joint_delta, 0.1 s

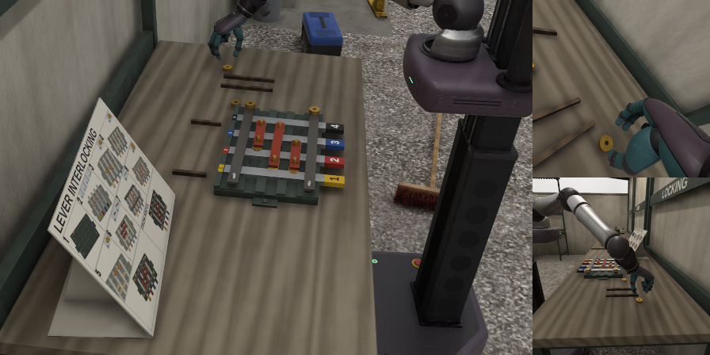R joints 41 85 -16 36 -118 -56 85, 620 -413 59, 1 0 -100, 94 35 1, 40, tips 14 19 124, 24 75 125, 6 75 126, -10 40 66, -21 39 59. Torso joints 843. Base. Camera 513 1410 951, -2 -80 -60, -100 -2 5

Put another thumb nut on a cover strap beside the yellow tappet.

R504533501476506509493501t500500500i500500500m500500500r500500500l500500499 B500500500
